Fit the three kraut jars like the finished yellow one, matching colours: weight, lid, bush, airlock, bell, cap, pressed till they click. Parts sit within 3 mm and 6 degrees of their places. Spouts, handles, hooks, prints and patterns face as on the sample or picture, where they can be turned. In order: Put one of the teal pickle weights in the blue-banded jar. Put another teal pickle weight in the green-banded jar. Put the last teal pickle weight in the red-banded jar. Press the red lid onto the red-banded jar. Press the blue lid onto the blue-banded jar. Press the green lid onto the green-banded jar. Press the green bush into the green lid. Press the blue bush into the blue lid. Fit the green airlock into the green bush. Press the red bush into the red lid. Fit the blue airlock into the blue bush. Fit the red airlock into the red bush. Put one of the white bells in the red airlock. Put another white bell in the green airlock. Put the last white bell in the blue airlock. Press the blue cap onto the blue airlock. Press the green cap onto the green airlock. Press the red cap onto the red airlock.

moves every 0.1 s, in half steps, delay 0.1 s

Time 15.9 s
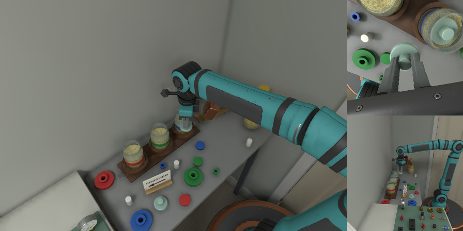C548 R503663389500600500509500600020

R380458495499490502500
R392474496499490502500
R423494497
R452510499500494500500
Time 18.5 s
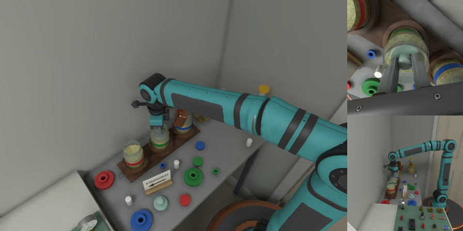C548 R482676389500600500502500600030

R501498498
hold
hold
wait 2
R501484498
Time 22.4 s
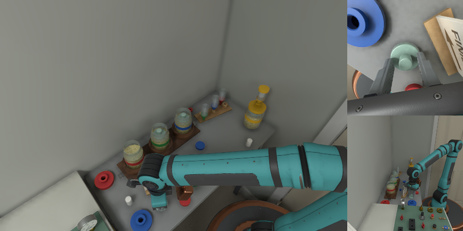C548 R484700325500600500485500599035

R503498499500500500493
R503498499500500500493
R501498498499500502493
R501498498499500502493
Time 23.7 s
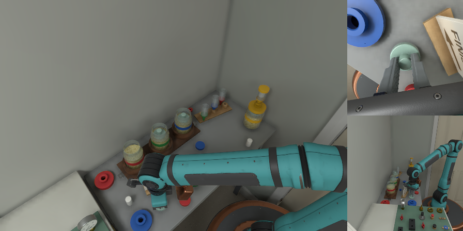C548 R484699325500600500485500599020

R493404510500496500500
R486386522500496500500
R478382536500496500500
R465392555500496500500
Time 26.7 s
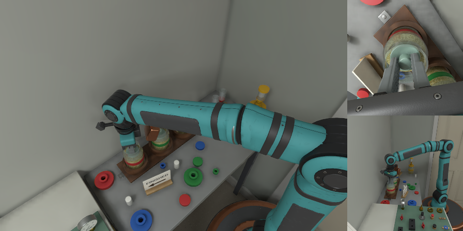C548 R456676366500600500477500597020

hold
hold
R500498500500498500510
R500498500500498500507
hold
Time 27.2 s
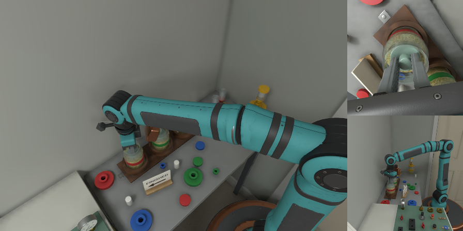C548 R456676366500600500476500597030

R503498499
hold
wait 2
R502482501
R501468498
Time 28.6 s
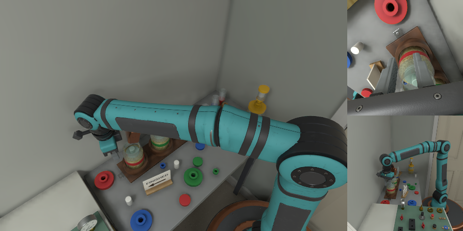C548 R439674356508600503461500592027

R426576454505474489500
R444582464505474489500
R467574477504480491500
R486554487504486495500
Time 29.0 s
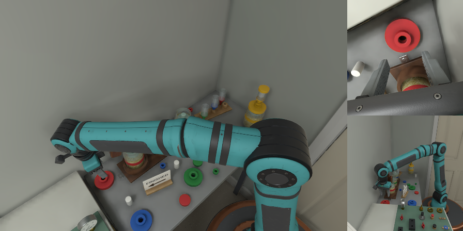C548 R427688349514599508447501585054

R497528497
hold
hold
hold
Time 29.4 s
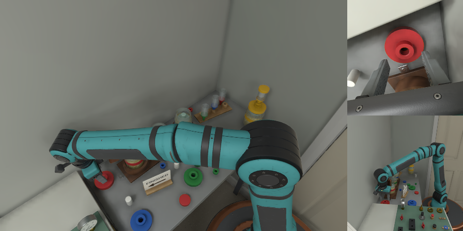C548 R426692348514599510445500583054

hold
R503496499
hold
R504496500
hold
hold
R502496501
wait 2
R503506499
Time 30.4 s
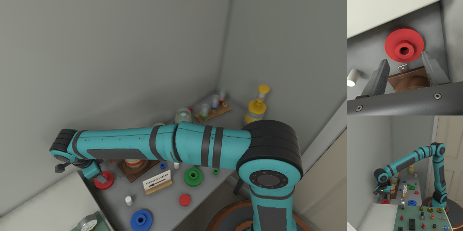C548 R427692348514599510445500583054

R503516499
R502530501
R502536501
R502534501
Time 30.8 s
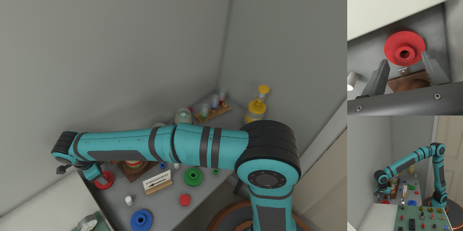C548 R426697348514599510445500583054

R503524499
R502512501
hold
hold
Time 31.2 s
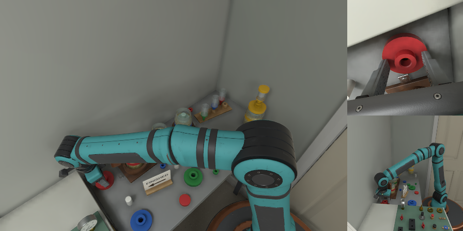C548 R426700348514599510445500583054

R503498499500500500460
R503498499500500500460
R503498499500500500460
R502498501500500500490
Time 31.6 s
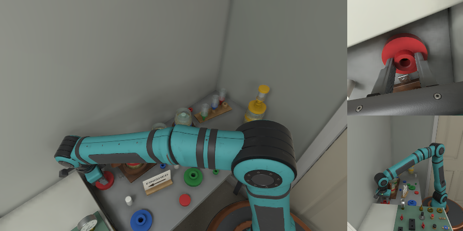C548 R426700348514598510445500583033

R502498501500500500490
R502498501500500500490
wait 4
R504482500
R504462502
R505426502
R507398503
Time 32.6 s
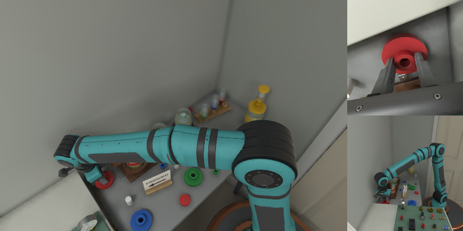C548 R427697348514598510445500583033

R516376507
R527370514
R542378525
R555390533
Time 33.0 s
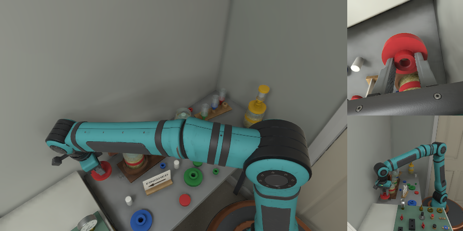C548 R429676350514599510445500583033

R575418544
R590442553
R602466560
R602478560
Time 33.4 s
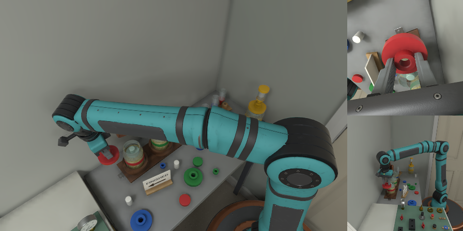C548 R442663358514599510445500583033

R583492550
R557500534
R530504517
hold
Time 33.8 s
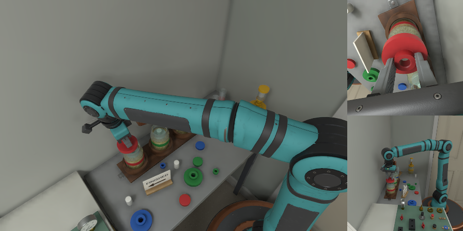C548 R456661366514599510445500583033

R506498501
hold
hold
R503510499
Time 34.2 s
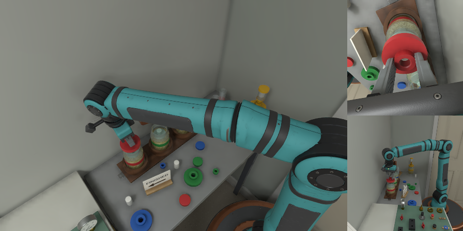C548 R457662366514598510445500583033

R502524501
R502532501
R502532501
R503528499
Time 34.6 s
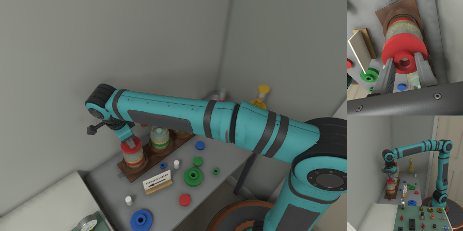C548 R456666367514598510445500583033

R503528499
R503524499
R504524500
hold
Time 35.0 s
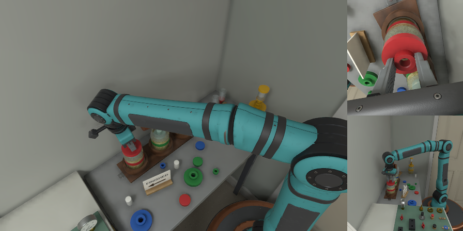C548 R456669367514599510445499583033

hold
hold
R504508500
R503494499
R503492499
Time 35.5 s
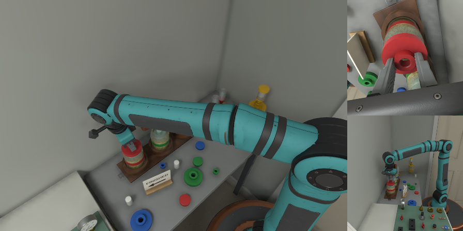C548 R456669367514599510445499583033

hold
R503490499498500499500
hold
hold
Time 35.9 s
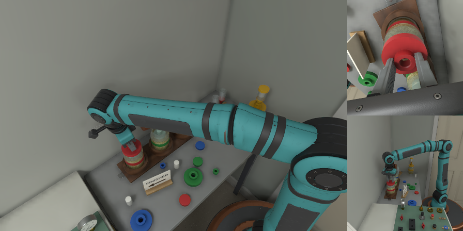C548 R457669366514599510445500583033

R503492499
R503494499500500500515
hold
R503498499
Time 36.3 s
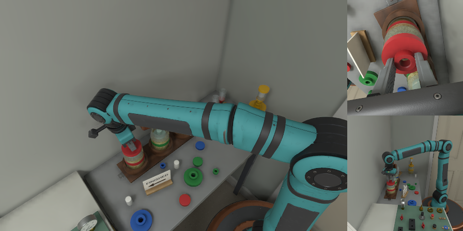C548 R457669366514599509445500583048

R502502501
hold
hold
hold
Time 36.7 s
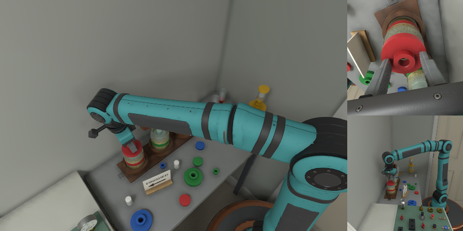C548 R457669367515598509445500583048

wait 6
R503486499
R503472497
R503462488
R508462473499500502500
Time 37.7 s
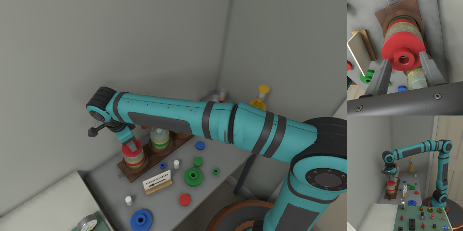C548 R457666366515598509445500583048

R512478444498500504500
R517494418498500505500
R519514397497500507500
R520526389495500507500
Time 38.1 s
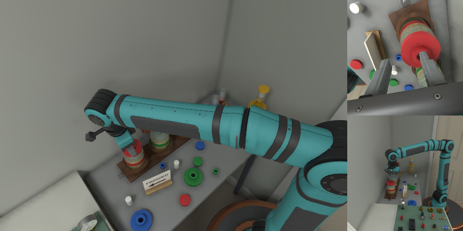C548 R459664354512599508445500583048

R522536385495500507500
R524542386494500508506
R523548388494500508500
R526552391492500509500
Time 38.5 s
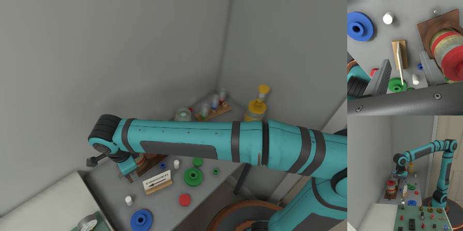C548 R462671334507600506445499583054

R524560395492500508500
R525564399492500509500
R522570411494500508500
R520572424494500508500
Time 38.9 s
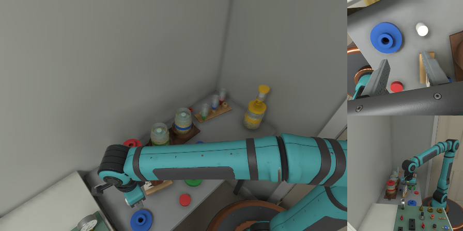C548 R466682316502600502445500583054

R514564447
R508548471
R504526491
hold
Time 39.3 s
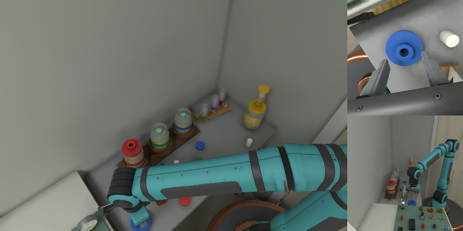C548 R468692309500600501445500583054

R503500499
hold
hold
R503506499
R503514499
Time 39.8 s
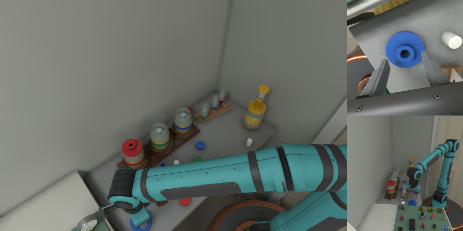C548 R468693309500600500445500583054

R503530499
R500538500
R502536501
R502524501
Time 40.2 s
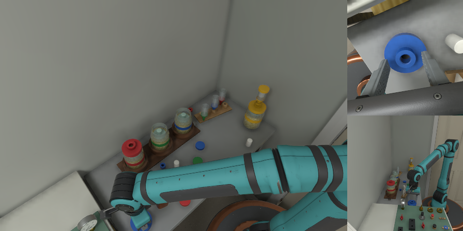C548 R468699309500600500445500583054

R503512499
R503504499
hold
hold
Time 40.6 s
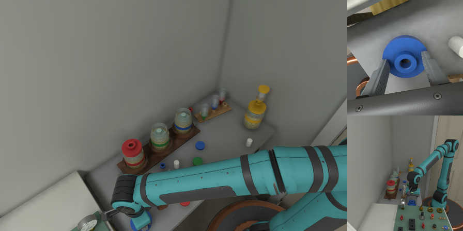C548 R468701309500600500445500583054

R502496501499500502460
R502496501499500502460
R502498501500500500460
R503498499
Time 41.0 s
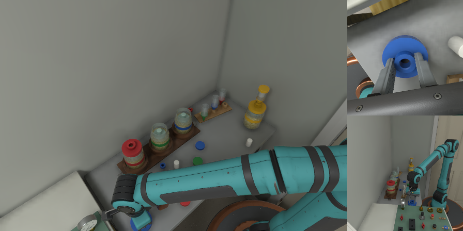C548 R468701309500600500445500583032

hold
hold
hold
R502482501
R505462504
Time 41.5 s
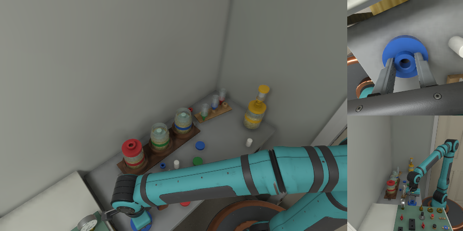C548 R468701309500600500445500583032

R513434521499498502500
R526414540
R539406565
R551412583500498500500
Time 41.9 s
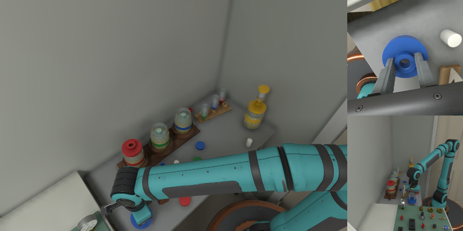C548 R470690313500600500444500583032

R557424599
R560434607501496498500
R563442611503496499500
R561448614503496499500
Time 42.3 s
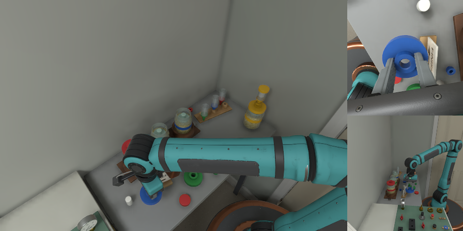C548 R480676330500600499443501582032

R560452616
R556458621503498499500
R554460622503496499500
R550462625
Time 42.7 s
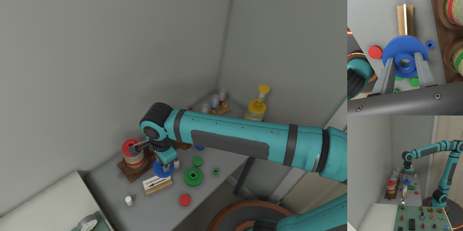C548 R490668351500600499441500581032

R547466628
R543470630501498498500
R539474631
R536476632501496498500
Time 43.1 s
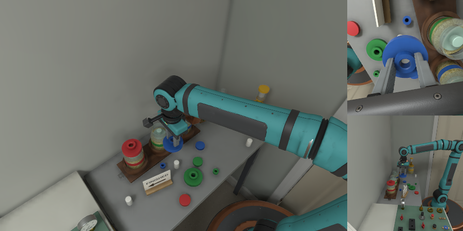C548 R498662373500600499440500580032

R535480633
R535484633
R533494628503498499500
R528502615
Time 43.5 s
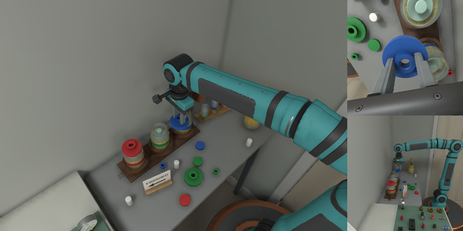C548 R504659396500600499438501579032

R521514586503498499500
R513522554
R507518523
hold
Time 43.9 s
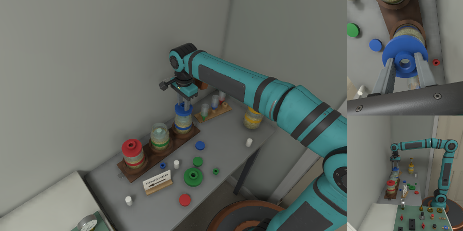C548 R507662411500600500438500578032

hold
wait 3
R498498499
hold
hold
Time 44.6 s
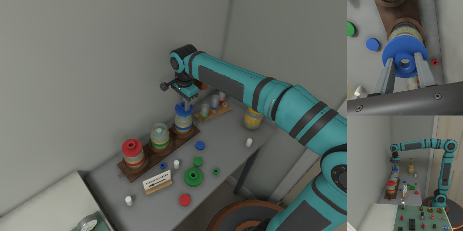C548 R507663411501600500438500578032

hold
hold
R502510496
R502524496
R499532497
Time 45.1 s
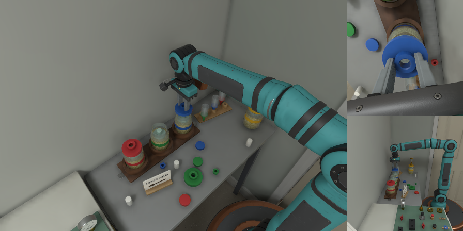C548 R507664411501600500438500578032

R501532498
R501528498
R501526498
R501524498
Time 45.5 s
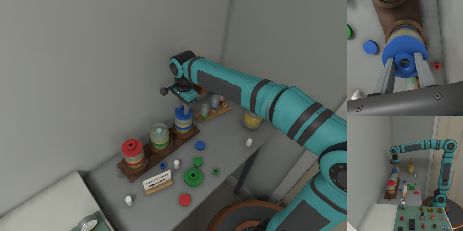C548 R507669411501600500438500578032

R501528498
R501528498
hold
hold
R501510498
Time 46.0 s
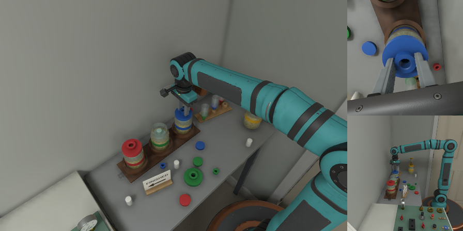C548 R507670411500600501438500578032

R501496498
R501494498
hold
hold
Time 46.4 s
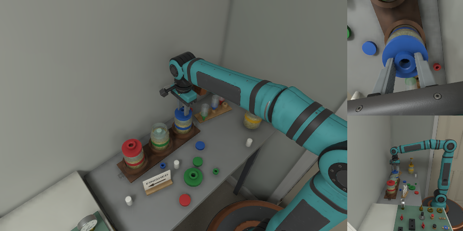C548 R507670411501600500438500578032

R502496496500500500516
R502498496
hold
hold
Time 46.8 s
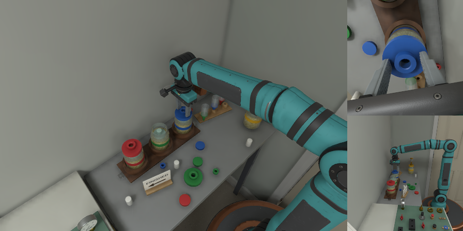C548 R507670411501600500438500578048

hold
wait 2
R501484498
R501470498
R503458488
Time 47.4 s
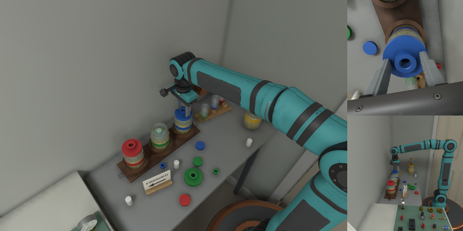C548 R507668411501600500438501578048

R505458474500498500500
R508472447
R512492422499496502500
R516516400499496502500
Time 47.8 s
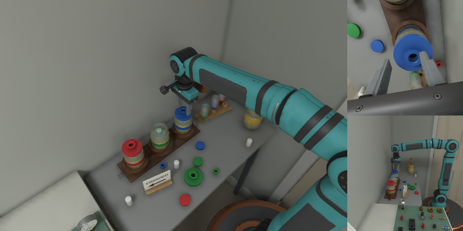C548 R508663403501600500437500577048

R519532388499494502500
R517544383
R518550385500496500506
R518554385500496500500
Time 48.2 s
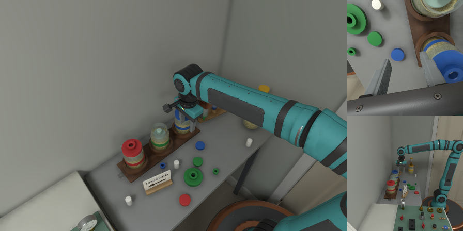C548 R511670384500600500435500576054

R517554387500494500500
R517558387
R517560392499496502500
R516564400497496501500
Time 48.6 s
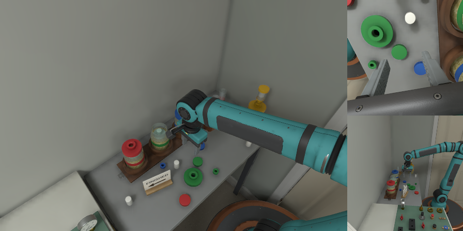C548 R514681364500600501433500574054

R514564412
R510556437498496499500
R508544462500498500500
R503524484
